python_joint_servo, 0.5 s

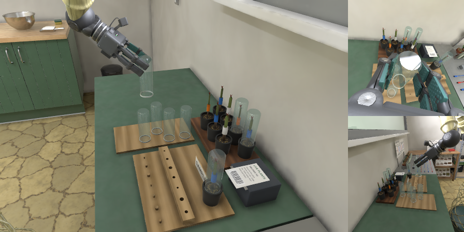R joints 143 12 31 124 -95 -74 -33, 676 -204 340, 44 -65 -63, -83 -56 0, 45. Torso joints 720. Base. Camera 133 -760 644, 66 51 -55, 62 -79 1
arm.servo_j([2.488, 0.211, 0.533, 2.171, -1.658, -1.285, -0.579])
arm.gripper.move(0.045)
torso.move(0.720)
base.move(0.000, 0.000, 0.000)

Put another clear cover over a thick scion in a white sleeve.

arm.servo_j([2.420, 0.283, 0.426, 1.958, -1.710, -1.239, -0.735])
arm.gripper.move(0.043)
